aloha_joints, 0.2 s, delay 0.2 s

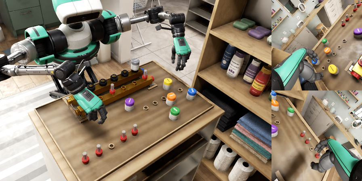R joints 126 51 -92 89 93 -68 16, 635 -195 998, -1 0 -100, 91 41 0, 42, tips 15 18 124, 23 75 125, 6 75 126, -10 40 66, -21 40 59. L joints 136 70 -97 98 97 -73 11, 575 306 1023, 0 -1 -100, -94 33 0, 47, tips 15 -16 124, 24 -78 125, 6 -78 125, -10 -40 66, -21 -39 59. Torso joints 132. Base. Camera 1216 -487 1707, -57 49 -66, 60 80 6
[2.380, 1.223, -1.692, 1.717, 1.699, -1.274, 0.186, 0.49, 0.015, -0.016, 0.124, 0.024, -0.078, 0.125, 0.006, -0.078, 0.125, -0.010, -0.040, 0.066, -0.021, -0.039, 0.059, 2.202, 0.895, -1.604, 1.559, 1.624, -1.189, 0.280, 0.43, 0.015, 0.018, 0.124, 0.023, 0.075, 0.125, 0.006, 0.075, 0.126, -0.010, 0.040, 0.066, -0.021, 0.040, 0.059, 0.132, 0.000, 0.000, 0.000]

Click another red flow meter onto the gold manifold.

[2.381, 1.223, -1.691, 1.717, 1.699, -1.275, 0.186, 0.50, 0.016, -0.015, 0.124, 0.024, -0.079, 0.125, 0.006, -0.078, 0.125, -0.010, -0.040, 0.066, -0.021, -0.039, 0.060, 2.146, 0.840, -1.630, 1.249, 1.680, -1.133, 0.039, 0.44, 0.015, 0.018, 0.124, 0.024, 0.075, 0.125, 0.006, 0.075, 0.126, -0.010, 0.040, 0.066, -0.021, 0.040, 0.058, 0.131, 0.000, 0.000, 0.000]
